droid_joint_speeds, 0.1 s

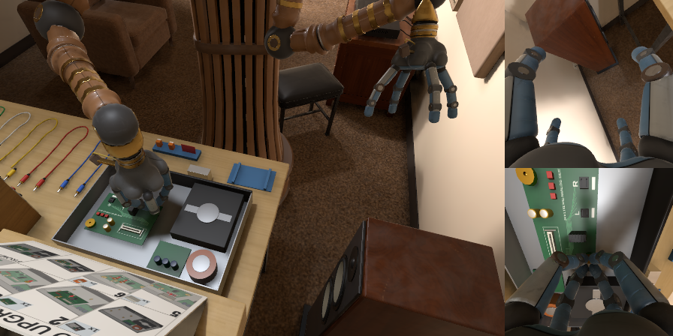R joints 42 47 -84 83 47 -90 -81, 700 -195 68, 0 0 -100, -50 87 -1, 8, tips 0 -14 179, 14 0 179, 0 14 179, -14 0 179. L joints -52 19 107 133 12 -108 36, 502 488 229, 58 0 -82, 0 -100 0, 195, tips 0 110 179, 110 0 179, 0 -110 179, -110 0 179. Torso joints 505. Base. Camera 1125 76 753, -63 -1 -78, -2 100 0

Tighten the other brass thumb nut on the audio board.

[0.00, 0.25, -0.32, 0.00, 0.25, 0.20, -1.75, 0.96, 0.000, 0.000, 0.000, 0.000, 0.000, 0.000, 0.000, 0.000, 0.000, 0.000, 0.000, 0.000, 0.00, 0.00, 0.00, 0.00, 0.00, 0.00, 0.00, 0.00, 0.000, 0.000, 0.000, 0.000, 0.000, 0.000, 0.000, 0.000, 0.000, 0.000, 0.000, 0.000, 0.000, 0.000, 0.000, 0.00]
